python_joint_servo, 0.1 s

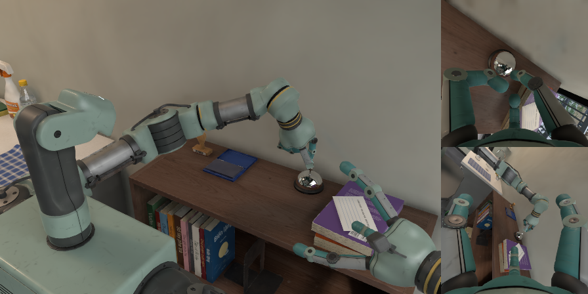R joints 64 117 -57 123 -10 70 145, 286 -317 265, 35 93 -7, 89 -31 32, 142, tips 0 -82 147, 71 41 147, -71 41 147. L joints 95 -7 -74 52 -143 96 3, 680 -116 103, 48 -19 -86, 77 -37 51, 10, tips 0 0 147, 16 -10 109, -17 -10 108. Torso joints 419. Camera -229 -449 689, 71 49 -51, 56 -83 -2
right.servo_j([1.109, 2.035, -0.995, 2.150, -0.177, 1.222, 2.537])
right.gripper.move(0.142)
right.move_thumb(0.000, -0.082, 0.147)
right.move_index(0.071, 0.041, 0.147)
right.move_middle(-0.071, 0.041, 0.147)
left.servo_j([1.666, -0.116, -1.285, 0.902, -2.490, 1.676, 0.054])
left.gripper.move(0.010)
left.move_thumb(0.000, 0.000, 0.147)
left.move_index(0.016, -0.010, 0.109)
left.move_middle(-0.017, -0.010, 0.108)
torso.move(0.419)

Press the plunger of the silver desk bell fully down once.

right.servo_j([1.109, 2.035, -0.994, 2.152, -0.176, 1.220, 2.539])
left.servo_j([1.624, -0.141, -1.294, 0.848, -2.496, 1.616, 0.060])
